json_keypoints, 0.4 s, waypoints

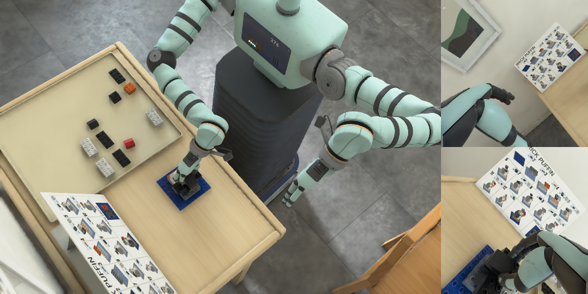R 476 93 953, 1 0 -100, 100 -7 1, 27, tips 13 18 104, 18 57 105, 3 58 105. L 399 396 1288, 0 0 -100, -100 0 0, 81, tips 13 10 103, 18 -89 104, 3 -90 105. Base. Camera 876 514 2324, -36 -28 -89, -72 69 7
{"right": {"points": [474.7, 92.6, 1073.0, 452.7, 94.4, 952.8, 499.2, 91.0, 953.3], "thumb": [12.8, 18.3, 104.3], "index": [17.8, 57.2, 105.2], "middle": [3.5, 57.9, 105.1]}, "left": {"points": [398.5, 395.8, 1408.0, 348.3, 395.6, 1288.0, 448.9, 395.5, 1288.0], "thumb": [12.7, 10.3, 103.3], "index": [17.8, -89.0, 104.3], "middle": [3.5, -89.5, 105.3]}, "base": [0.0, 0.0, 0.000]}

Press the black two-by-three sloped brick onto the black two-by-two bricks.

{"right": {"points": [474.4, 92.0, 1071.0, 460.0, 93.8, 950.8, 491.9, 91.5, 951.2], "thumb": [13.9, 34.2, 100.5], "index": [17.8, 46.4, 102.2], "middle": [3.6, 52.1, 103.2]}, "left": {"points": [398.3, 394.9, 1408.4, 347.9, 395.0, 1288.4, 448.5, 394.9, 1288.3]}, "base": [0.0, -0.1, 0.000]}
